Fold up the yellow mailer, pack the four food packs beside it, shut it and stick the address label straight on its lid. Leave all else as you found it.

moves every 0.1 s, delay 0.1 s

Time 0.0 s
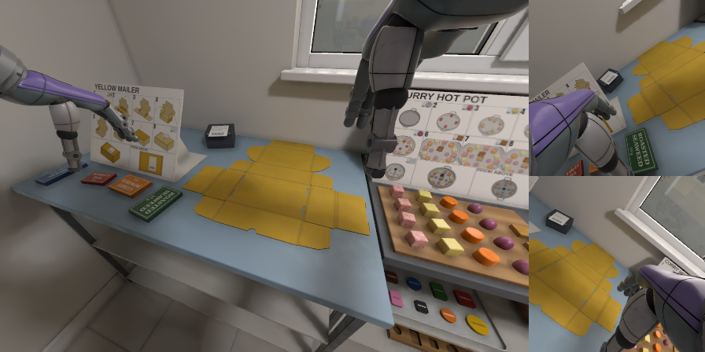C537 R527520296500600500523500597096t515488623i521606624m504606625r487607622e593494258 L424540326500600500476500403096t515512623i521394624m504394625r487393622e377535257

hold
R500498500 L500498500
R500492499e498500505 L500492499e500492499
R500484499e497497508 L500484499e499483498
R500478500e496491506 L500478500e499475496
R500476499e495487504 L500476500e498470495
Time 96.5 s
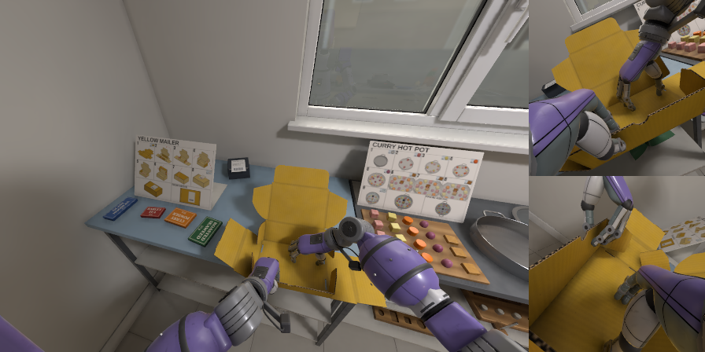C537 R535649327499600502403498525065t509506623i521585625m504586625r488586622e582590255 L508640307523597508480513403000t515461624i518449624m505448624r487449622e431609236

L501500508484500503500
L501500508484500503500
L501500508485499503500
L501500508485499503500
L501500506490500502500i501515493m500506497r501508496
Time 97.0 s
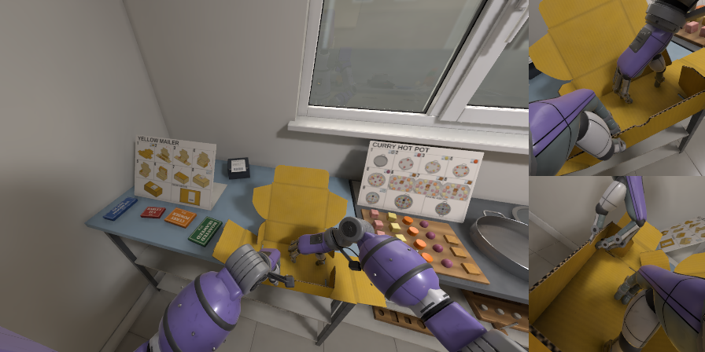C537 R535649327499600502403498525065t509506623i521585625m504586625r488586622e582590255 L508640310517596480481483403000t515461624i518450624m505448624r487449622e439610250

L500500503496500501500
hold
Li498513494
R500510495t506503501
R500503495i500501500m500501500
R501493495t506501501i500502500r500501500
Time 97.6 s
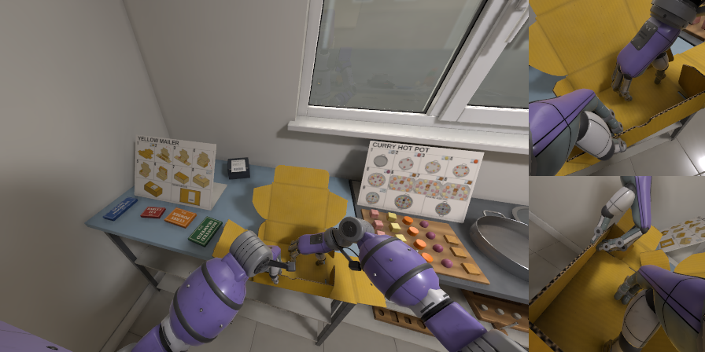C537 R535649327499600502403498525065t509506623i521585625m504585625r488586622e582590255 L508640311515595471481475405000t515462624i522450624m505448624r486449622e442609253

R505480498499499500500i500503500m500502500r500502500
R509472502500497499500t501499500
R507481502t500499500 L500501499
hold
hold
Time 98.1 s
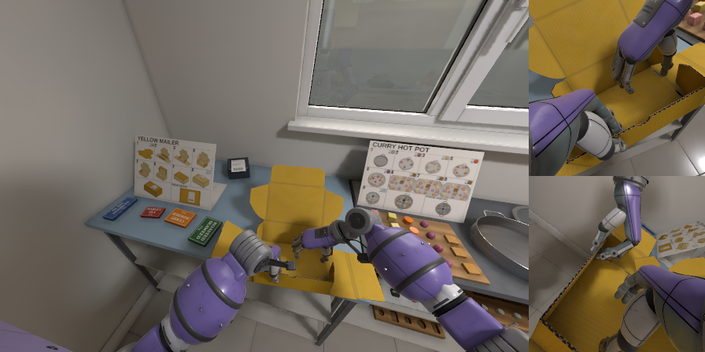C537 R537640326500600501402499522066t515507624i521588625m504587625r488588622e586587255 L508639311516595472481475405000t515462624i522449625m505449624r486450622e442609253

Lm499505498r502508496
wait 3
R500501499
Lt503469484m501504498
hold
hold
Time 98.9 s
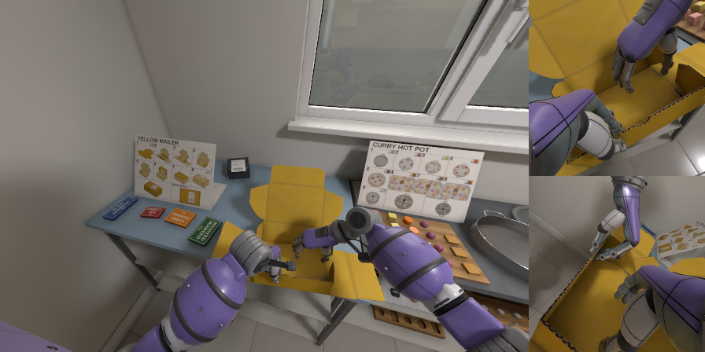C537 R538640326499600500402499522066t515506624i521588625m504587625r488588622e586587255 L508639311516595471481475405000t515462624i522449625m504449624r486450622e442609253

R513486503501495499500t500506500i500495500m500495500r500495500
R527472506502490498500t500512500i500489500m500489500r500490500
R535467507503488498500t500513500i500488500m500488500r500488500
R535470507503488499500t500511500i500488500m500488500r500488500 Lr503509496
R530476506503490500500t500501500i500498500m500499500r500494500
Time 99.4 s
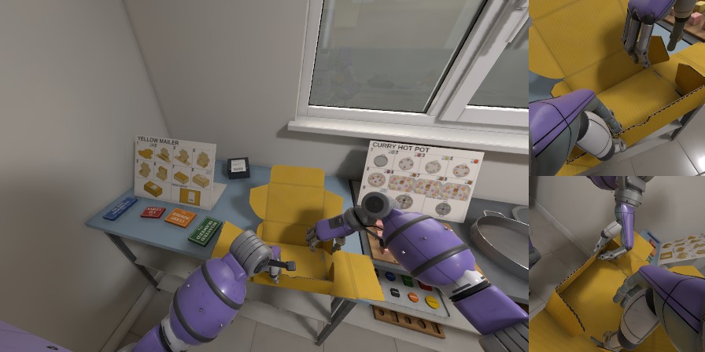C537 R549629328502600504400501508044t515518624i521577625m504576625r488577622e590582257 L508639311515595471481475405000t515462624i522449625m504449624r487450622e442609253

R523483505502492501500t501511498i500493499m500497499r500495500
R513490503t500501500i500497500m500497500 Lt502469485r501507496
Rt500503500
R500501500500500500500t500505500i500497500m500498500
R500501500t501518496i500490498m500495499
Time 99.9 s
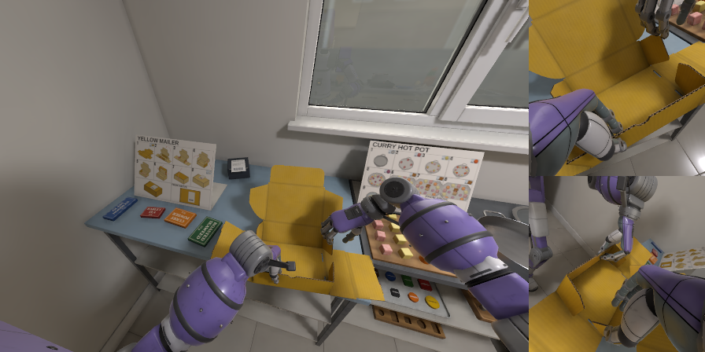C537 R557622330500600507400500498032t515523624i521570625m504571625r488571622e593576259 L508639310515595471481474405000t515462624i522449625m504449624r488450622e442609253

Rt500501500i500498500m500499500
R500502501t499496501i500500501m500498500r500497500
R499509502t499496502i500499501m500496500r500494500
R499517503500499500500i500496500m500496500
R499521504499498500500i500494500m500496501r500494500
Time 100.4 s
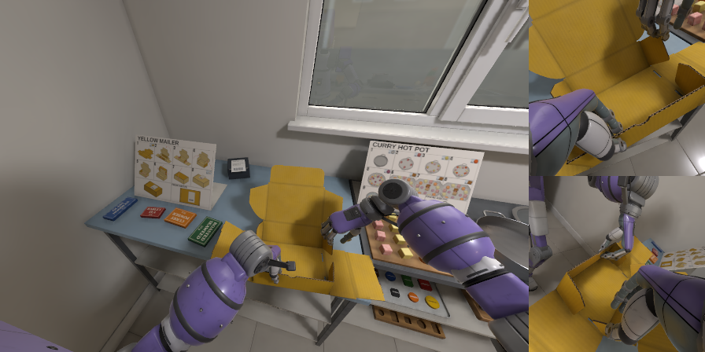C537 R557625331500600507400500498022t515528624i521565625m504566625r488567622e593577260 L508639311515595471481475405000t515462624i522449625m504449624r488450621e442609253

R499521505499498500500t500504500i500495500m500496500r500494500
R498521505i500495500m500495500r500494500
R498520504500499499500t500503500i500495500m500495500r500494500
R499520504500498499500t500503500i500495500m500495500r500494500
R499519504500498500500t500503500i500495500m500495500r500494500
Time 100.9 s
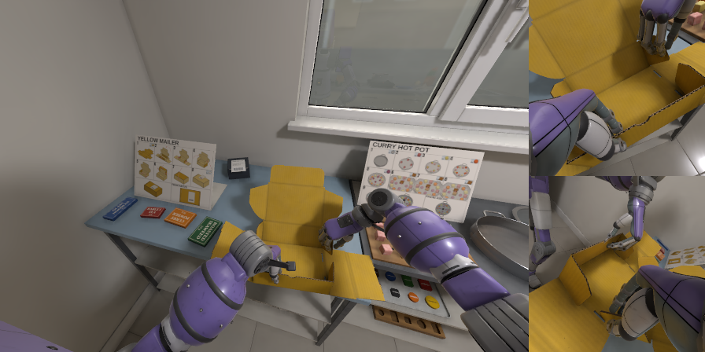C537 R556636333500600506400500495010t515533624i521557626m504559625r488558622e587579263 L508639311515595471481474405000t515462624i522449625m504449624r488450621e442609253

R499512503t500504500i500494500m500495500r500494500
R499504501t500504500m500495500
Rt500504500m500495500
Rt501510497i499493497m500498499r500497499
Rt503522491i499487494m500496497r501495498
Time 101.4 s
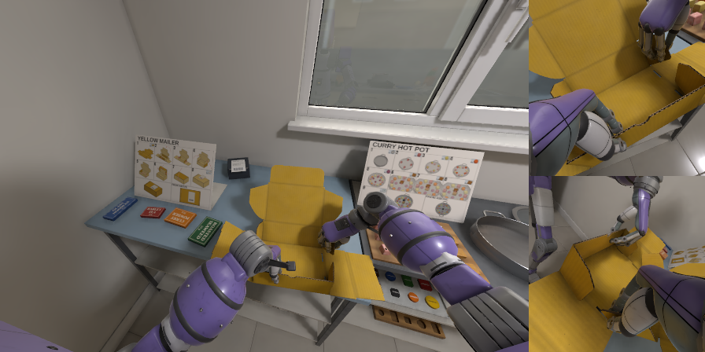C537 R556640334499600506400500494001t515536625i521552626m504552626r487552622e583579265 L508639311515595471481475405000t515462624i522449625m504449624r488450621e442609253

Rt504531484i499482491m501493495r501494497
Rr501494497
Rt504530486i498480491m501492496
R501501498504500500500t504529486 L500501501499497500500
R501502496508500500500 L500501502498495500500t502469484i498514493m500503499r501508495
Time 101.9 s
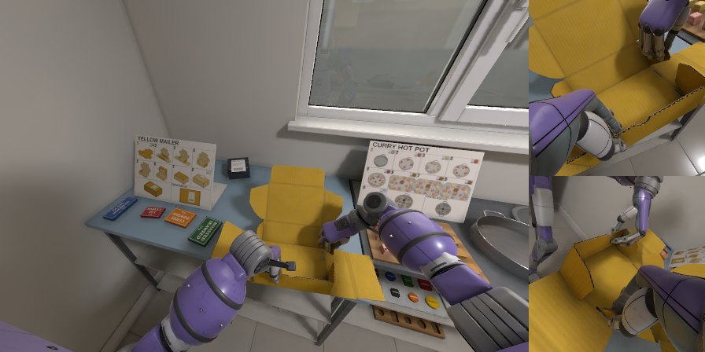C537 R556640334499600507400500493000t515539624i521551626m505552624r487551622e583579265 L509639311516595471481474405000t515462624i522449625m504449624r488450622e442609253

R501503494510501500500 L500501501498496501500
R500503494510501501500e514508479
R499504495510500501500
R500504495510500501500
R500504495510500501500
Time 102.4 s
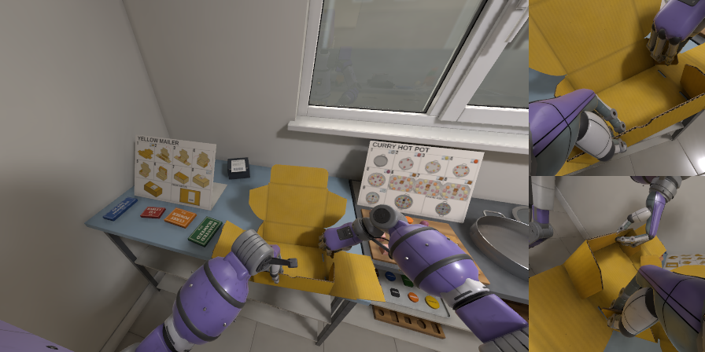C537 R556642332499597524400500494000t516538624i522550626m505551624r487551622e590584255 L509640311516594471486473405000t515463624i526451624m504449624r487450621e443610253

R500504495510500500500
R500505496510500500500
R500505496510500501500 Lt503467484i493513493
R499505496509501501500
R499505496509502501500
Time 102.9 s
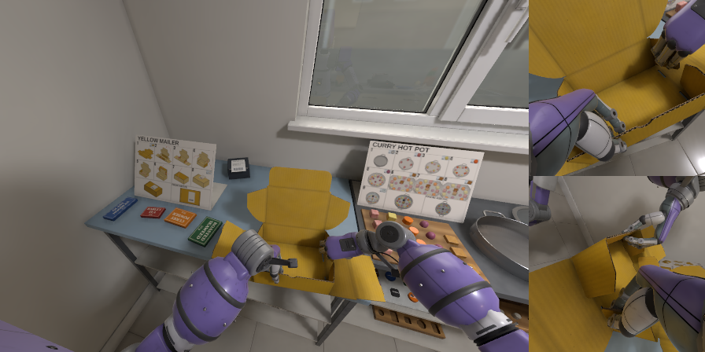C537 R555644330498591542400500494000t516538624i522550626m505551624r487551622e593588245 L509640311516594471486473405000t515463624i526451624m504449624r487449621e443610253

R498505496510503501500
R498506496510503500500
R498506496510503500500 Li494515493
R498506497510504501500
R497506497509504501500
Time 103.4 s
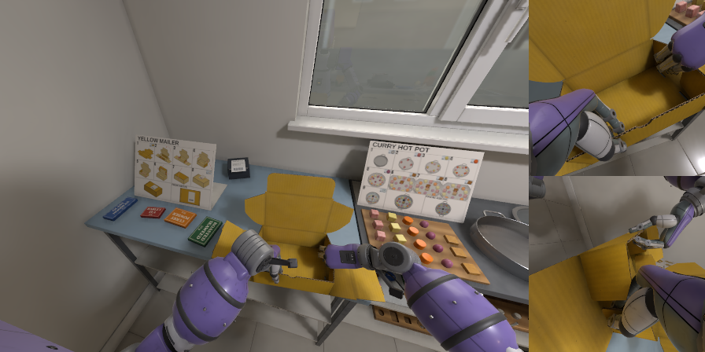C537 R554646328499582557400500499000t516539624i522550626m505551625r487551622e595591235 L509640311516594471486473405000t515462624i523451624m504448625r487449621e443610253

R497506497510504500500 Lt505467484i497514493m501504498
R498506497510504499500
R498506497509504500500m500493497r501493497
R498505498505502500500 Li495515492r502510495
R499505499
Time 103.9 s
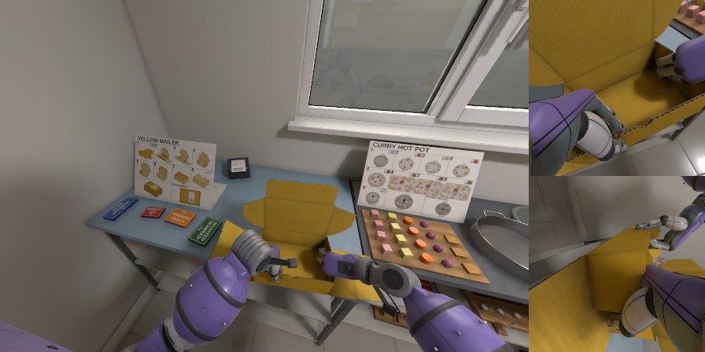C537 R553647328504571570400500506000t516539624i522550626m505552625r487552622e593595226 L509640311516594471486473405000t516463624i525451624m505448624r487449621e443610253

Rr502492496
hold
hold
R500504497502501500500 L499500500499500500500
R499504495502502500500 L498500500499502500500
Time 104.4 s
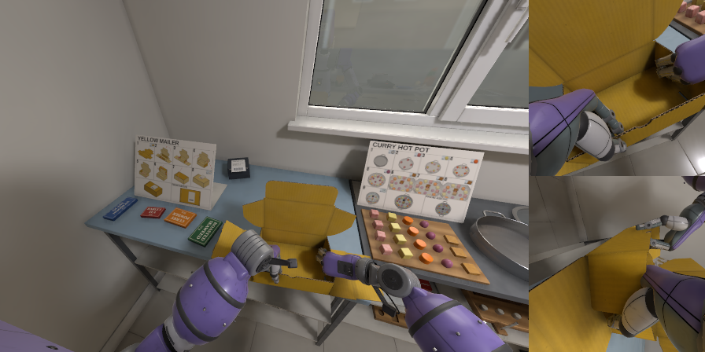C537 R553647328504572569400500506000t516539624i522550626m505552625r487551622e593595226 L509640311517594471485473405000t515462624i523451624m505448624r487449621e443610253

R499505493502504500500 L497500500500503500500
R499505491502505499500 L497499500500504500500
R498504490502505499500 L496500500499505500500
R498504490502505500500 L496500500499505501500
R498504492502505500500 L497500500500504501500
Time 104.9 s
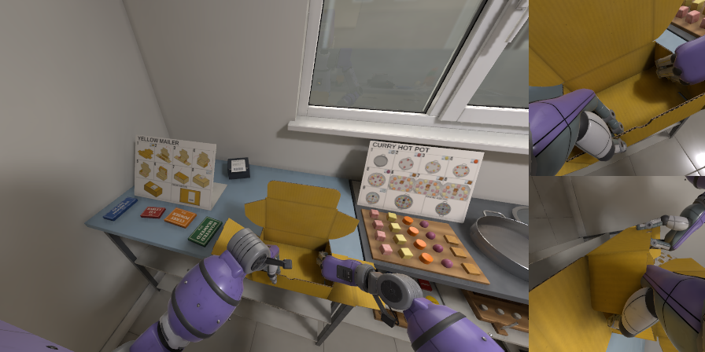C537 R553647324509572569401500513000t516539624i522550626m505552625r487551622e593595222 L507640311515594469478473406000t515462624i523450624m505448624r487449621e441609254

R499504494 L498499500
R499504496502502500500 L499500500499501500500
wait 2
Lt504473489i497513494m500503499r502507496
Lt501489497i498505498m500501500r501503499
Lt500501500i500499500m500499500r499500500
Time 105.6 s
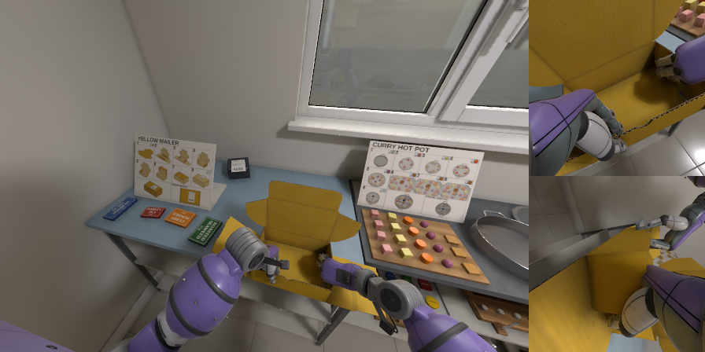C537 R552647322512572569402500518000t516539624i522550626m505552625r487551622e592596218 L506640311513594469474473407000t515463624i523450625m505448625r488449621e439609255

L500500500i500499500m500499500r499499500
Lt500501500i501498500m500498500r500498500
Lt500501500i500498500m500497500r500498500
Lt500504499i500493500m500494500r500493500
Lt500509499i501485500m500489500r500487500
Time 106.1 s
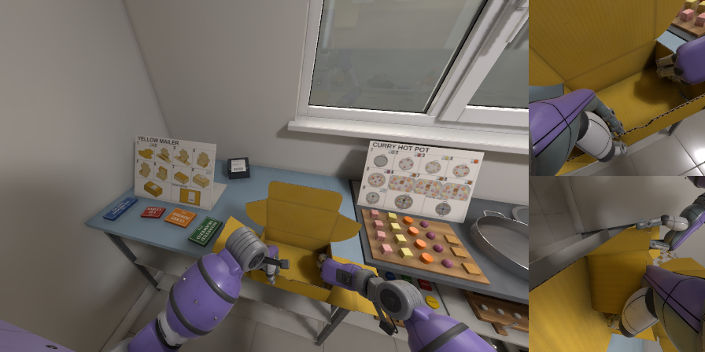C537 R552647322512571569402500518000t516539624i522550626m505551625r487551622e592597218 L506640311513594468475472407004t515465625i523447625m505445625r487446622e440609255

Lt500514499i499483500m500484500r500482499
Lt500514500i499483500m500484500r501489500
Lt500509501i498490501r500490500
Lm499495501
Lt500501500
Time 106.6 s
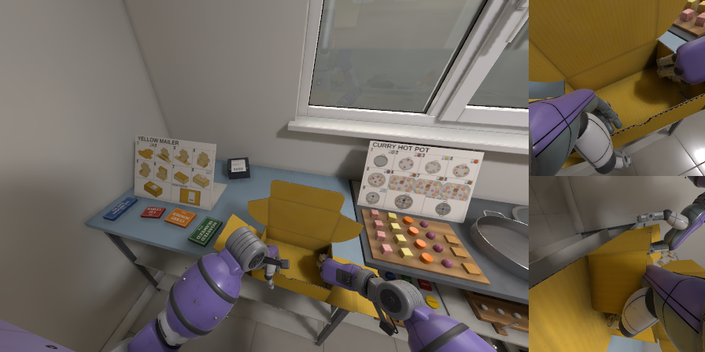C537 R552647322512571569402500518000t516539624i522550626m505551625r487550622e592597218 L506640311513594468475472407041t515481624i522425625m505426625r488427621e440609255

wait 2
Rt502530486i497480490
L500500500501500500500
L499497499507500498500
L499494497514501496500
L497487496517501495500
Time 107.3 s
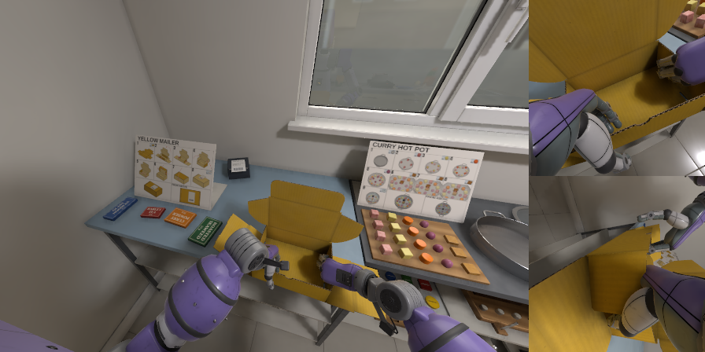C537 R552647322512572569402500518000t516539624i521551626m505551625r487550622e592597218 L506639311514595472475476406042t515482624i522425626m504425626r487424621e438609253

L495481496517500496500
L491478497517500497500
L489478498518499499500e479496482
L487482500519498501500
L487488501519498502500
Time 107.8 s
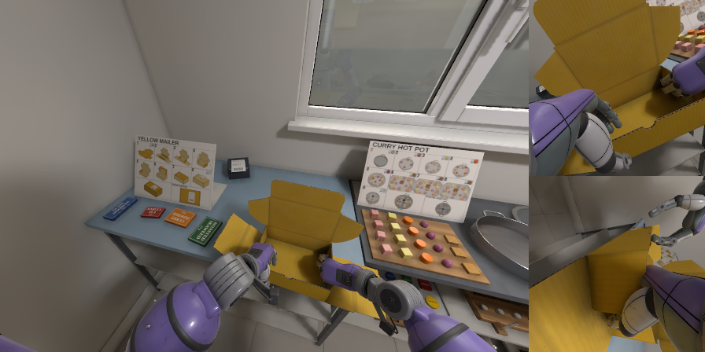C537 R552647322512572569402500518000t516539624i521551626m505551625r487550622e592597218 L503629310520598504474509404042t515482624i522425626m504425626r487424621e428608243

L487491501519498502500
L486491501519498502500
L486492501519498502500
L487493502518498502500
L492495501512499502500
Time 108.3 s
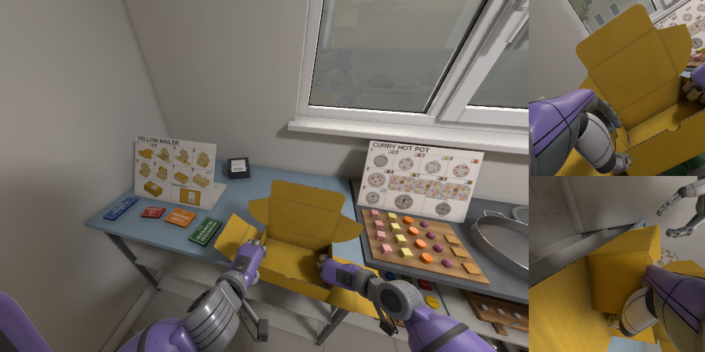C537 R552647322512572569402500518000t516539624i521551626m505551625r487550622e592597218 L495623312515591539476541412042t515482624i522425626m504425626r487424621e421605229

hold
hold
hold
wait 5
Lt503498501i500497500
Lt525487499i501482499m500489502r500496501
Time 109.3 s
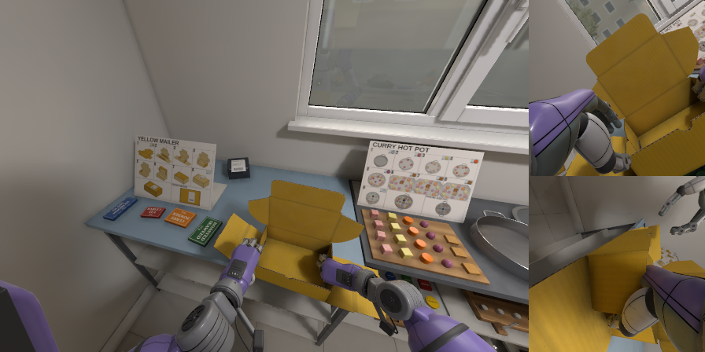C537 R552647322512572569402500518000t516539624i521551626m505551625r487550622e592597218 L493622313513587548476550417042t515482624i522425626m504425626r487424621e420604225

Lt547465488i503457491m500463501r499485501
Lt549446471i504446480m500442491r497453493
Lt525436457i504454476m501444482r496440479
Lt496445460i502478484m501460477r496452477
Lt486467475i501492493r498477483
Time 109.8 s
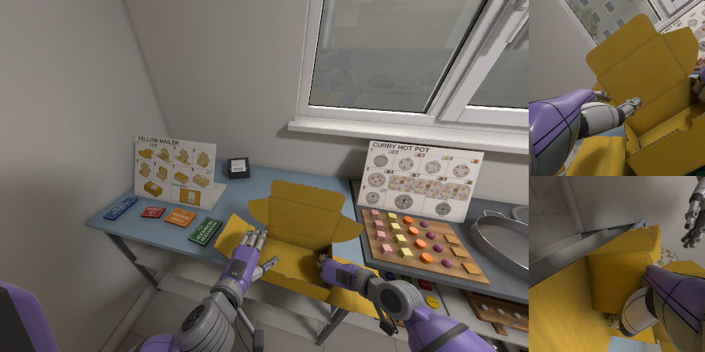C537 R552647322512572569402500518000t516539624i521551626m505551625r487550622e592597218 L493622313513587548476550417042t572419591i526364605m504361616r484370611e420604225

Lt491489492i500497497m500497497r500498498
Lt494501505i501503502m500519512r500507506
Lt493510513i502511509m500575518r503552521
Lt485516517i503522516m501603480r506594496
Lt477519513m501582445r507591456
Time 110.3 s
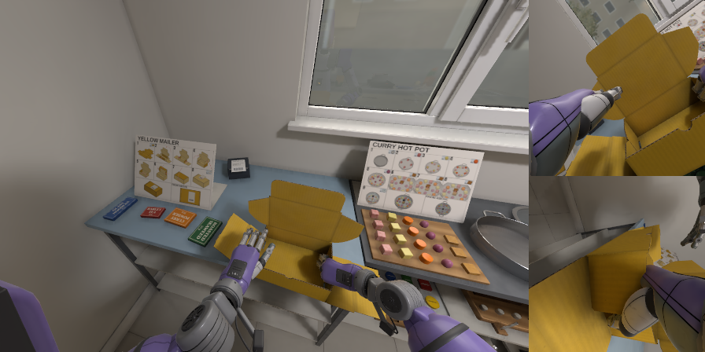C537 R552647322512572569402500518000t516539624i521551626m505551625r487550622e592597218 L493622313513587548476550417004t554404584i528369609m504400626r484390619e420604225

Li501511506m501536446r505549441
Li500510504r502511459
Lt497503500m500500493
Lt499503501m500499495r500500495
L507499502501503499500
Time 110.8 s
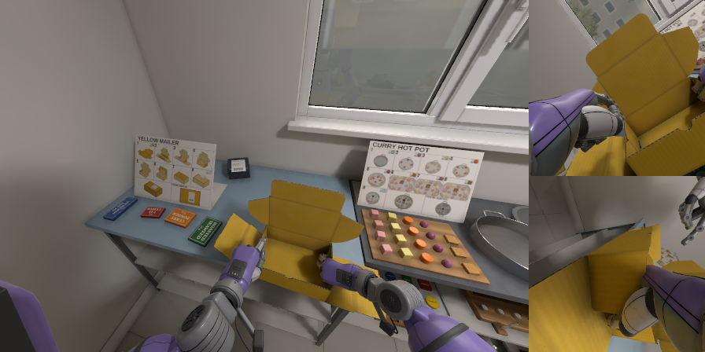C537 R552647322512572569402500518000t516539624i521551626m505551625r487550622e592597218 L493622313513587548476550417000t533420594i529389621m505460567r490463560e420604225

L520496507502510498500
L530494512503516498500
L534493515504519497500
L535493515505519497500e495497544
L534493513504519497500
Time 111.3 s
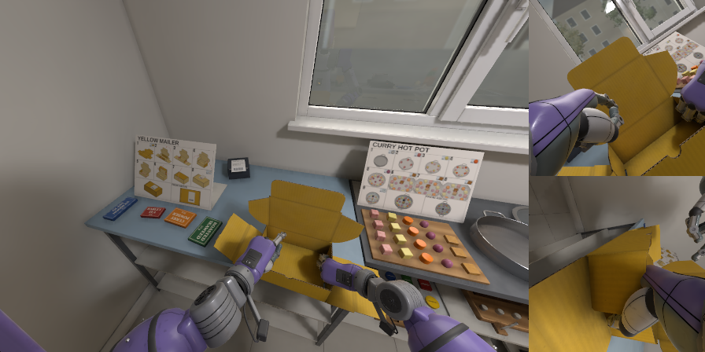C537 R552647322512572569402500518000t516539624i521551626m505551625r487550622e592597218 L506619318528583548460555427000t533422595i529390621m505459564r490462559e419604237

L535493514504520497500
L535493514504519496500
L532493515504517496500
L528494517503515497500
L522495520502510498500
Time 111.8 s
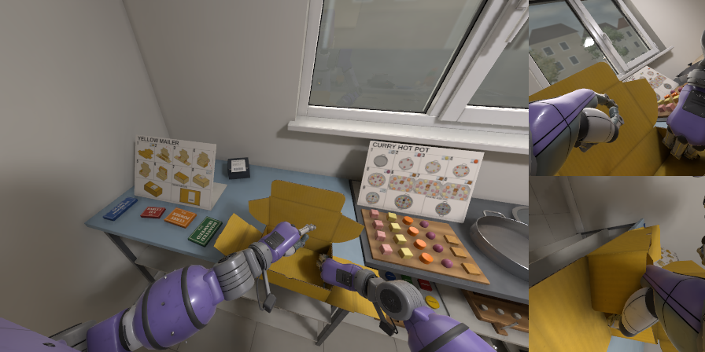C537 R552647322512572569402500518000t516539624i521551626m505551625r487550622e592597218 L525615325547578542442563448000t533422595i529390621m505459564r490462559e420601260

L516495524501505499500
L512497527
Rt501529486i498479490r502493496 L510501529
L509504529
L508507527i499500500
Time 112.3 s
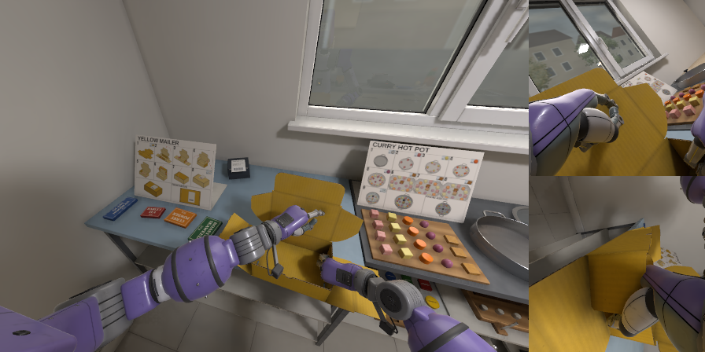C537 R552647322512571569402500518000t515539624i521551626m505551625r488550621e592597218 L533614338551577540439564453000t533422595i529391621m505459564r490462559e425596275

Rr500495497 L508510526
L508513525
L507513521
L505509514i498500501
L501502502
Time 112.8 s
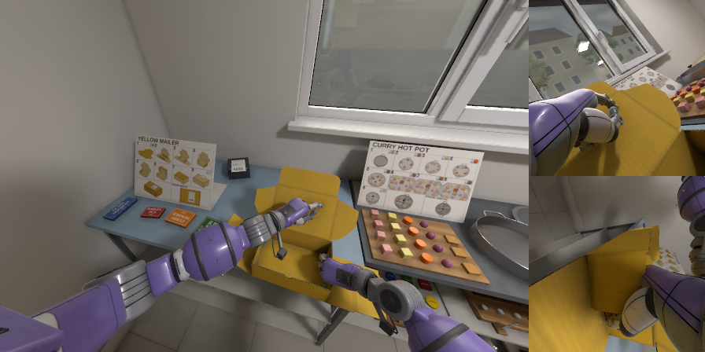C537 R552647322513571569402500518000t515539624i520551626m505551625r488550621e592597218 L537620351551576540440565453000t533422595i529391621m505459564r490462559e433594283

L496493488i498499500
L492487478
L492487473i499499499
L491489472
L491493471e483503485
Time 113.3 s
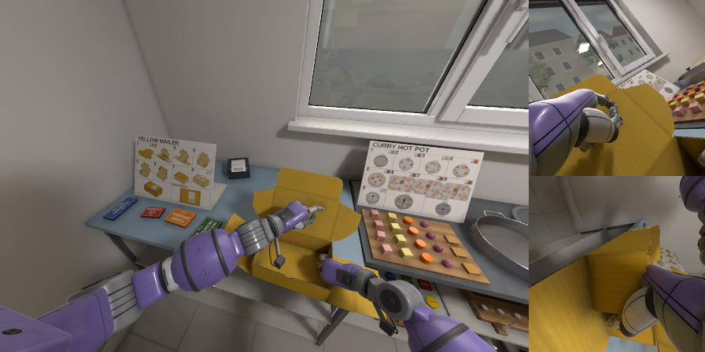C537 R552647322512571569402500518000t515539624i520551626m505551625r488550621e592597218 L534615341551576540440564453000t533422595i528390621m505459564r490462559e428595279

L492495477i501500500e486501488
L496498487e494501493
Le499500498
hold
Li500501500
Rt503529486i498478489 L492502499501498500500
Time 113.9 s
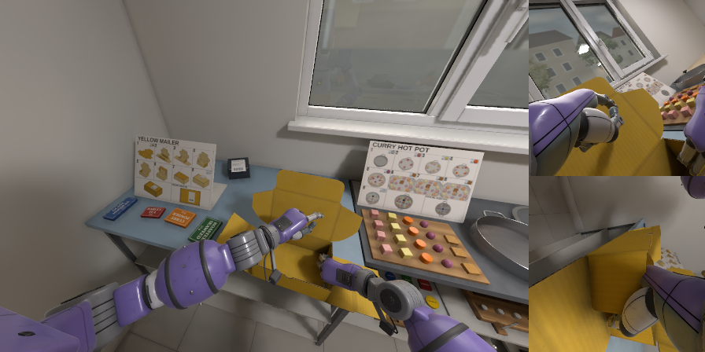C537 R552647322512572569402500518000t515539624i520551626m505551625r488550621e592597218 L531613334551577540440564453000t533422595i529389621m505459564r490462559e423596273

L473506495505492500500
L457509492508488500500
L451509491509488498500
L450509493508489497500
Rr501496498 L449510494507491496500
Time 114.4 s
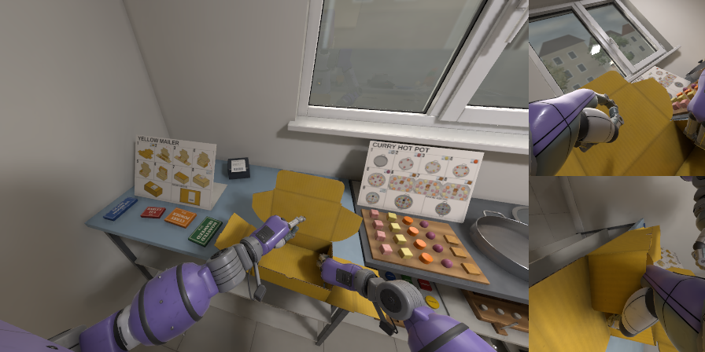C537 R553647322512571569402500518000t515539624i521551626m505551625r488550621e592597218 L515616331545572553447570452000t533422595i528390621m505459564r490462559e417601255

L450510494506493496500
L448511495505495495500
L449511496504496494500
L449512497502497494500
Rr501497499 L450513498501498494500
